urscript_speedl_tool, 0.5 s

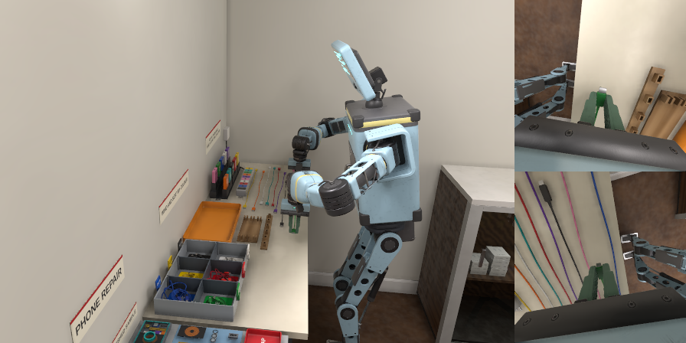R 233 808 1994, 0 100 0, 99 0 -12, 11. L 170 808 1488, 0 100 0, -99 0 14, 15. Base. Camera 872, 1 35 93, 100 -3 0

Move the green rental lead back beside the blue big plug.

speedl(in_tool([-0.227, 0.003, 0.008, 0.00, 0.00, 0.00]), a=5) # right
rq_move(255) # right
speedl(in_tool([0.228, -0.004, 0.010, 0.00, 0.00, 0.00]), a=5) # left
rq_move(255) # left
set_base([0.000, 0.000, 0.000])
